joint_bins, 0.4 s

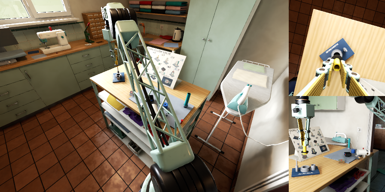R joints 27 57 38 0 86 -34, 953 -473 215, -1 0 -100, 12 -99 0, 20. Torso joints 82. Camera 38 147 642, 52 -57 -64, -74 -67 0

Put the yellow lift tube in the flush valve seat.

128 130 129 128 125 128 0 128
